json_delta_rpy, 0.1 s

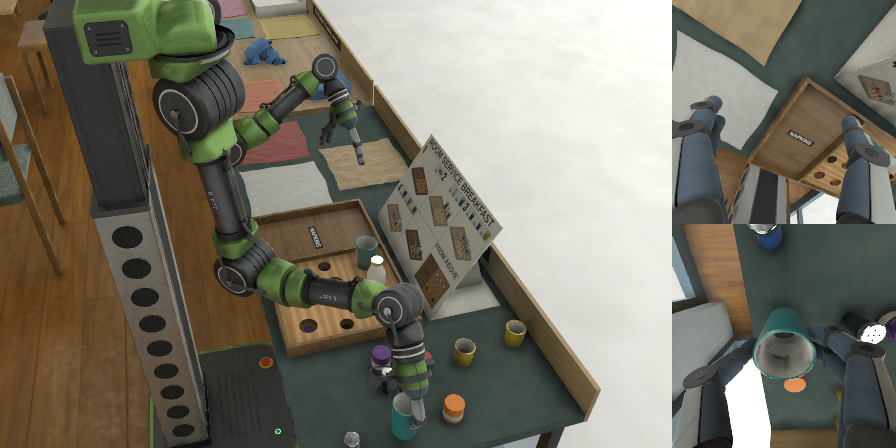R 385 -546 92, 0 0 -100, -10 100 0, 49, tips 0 -34 145, 12 32 146, -12 32 147. L 447 251 193, 0 0 -100, 50 -87 0, 126, tips 0 75 145, 12 -74 147, -12 -74 147. Base. Camera 101 -1199 1135, 17 76 -63, 97 -22 -1

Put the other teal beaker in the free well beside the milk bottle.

{"right": {"position": {"x": 0.8, "y": 4.7, "z": 13.4}, "rotation": {"roll": 0.2, "pitch": -0.2, "yaw": 0.7}, "grip": 0.27}}
